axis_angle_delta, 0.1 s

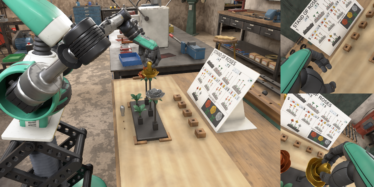R 496 7 292, 0 1 -100, 99 -16 0, 16, tips 16 32 124, 24 64 126, 6 63 125, -11 43 56, -22 42 51. L 549 319 215, 0 0 -100, -91 41 0, 30, tips 15 -24 124, 23 -69 125, 6 -69 125, -10 -40 66, -21 -39 60. Base. Camera 360 -895 598, 9 89 -44, 99 -12 -4

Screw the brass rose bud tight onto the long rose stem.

right position: 0.1 0.0 -0.1; rotation: -0.02 0.00 -1.00 26.0; gripper: 0.1; thumb: 0.3 1.4 -0.4; index: -0.2 -0.8 -0.3; middle: 0.0 -0.5 -0.2; ring: 0.0 0.0 0.0; little: 0.1 -0.1 0.1
left position: 0.1 0.0 0.0; gripper: 3.0; thumb: 0.0 0.0 0.0; index: 0.0 0.1 -0.1; middle: 0.0 0.0 0.0; ring: 0.0 0.0 0.0; little: 0.0 0.0 0.0
base: 0.0 0.0 0.0
